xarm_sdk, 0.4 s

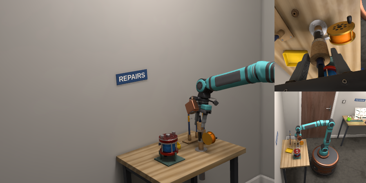R 567 140 159, -2 22 -97, -100 -8 0, 48. Base. Camera -817 1087 722, 90 -37 -20, -40 -92 -8
arm.set_servo_cartesian([567.2, 140.1, 158.8, -179.8, 12.9, -85.1])
arm.set_gripper_position(374)
base.move(0.0, 0.0, 0.0)

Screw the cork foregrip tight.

arm.set_servo_cartesian([563.7, 138.0, 159.1, -180.0, 12.8, -24.9])
base.move(-0.1, -0.2, 0.0)
